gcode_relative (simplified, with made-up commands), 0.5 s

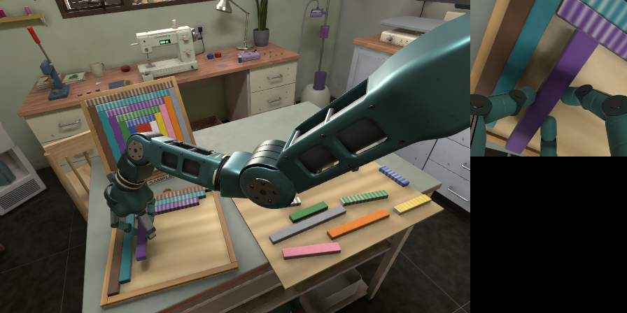R 553 273 66, -1 0 -100, -43 -90 0, 31, tips 0 -24 152, 20 12 152, -20 12 152. Base. Camera 73 330 583, 64 -48 -60, -64 -76 -7

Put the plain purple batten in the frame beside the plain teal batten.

G91 G1 X0.5 Y-0.8 Z-31.8 A-0.1 B-0.2 C0.0 S15.9
M100 (index) 0.0 0.5 0.0
